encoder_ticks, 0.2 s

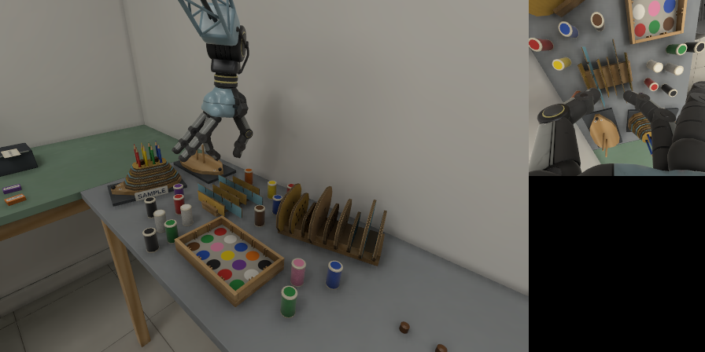R joints 8 60 36 68 -31 65 -129, 866 163 180, -8 2 -100, -92 37 8, 39, tips 0 -41 176, 30 122 159, 0 21 178, -30 122 159. Torso joints 584. Base. Camera 351 -358 477, 72 53 -45, 60 -80 2
2137,2732,2457,2827,1690,2790,578,39,0,-41,176,30,122,159,0,21,178,-30,122,159,584,0,0,2048

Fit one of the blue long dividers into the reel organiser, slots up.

2133,2781,2461,2810,1660,2772,491,23,0,-29,176,30,125,157,0,16,178,-30,125,157,584,0,0,2048
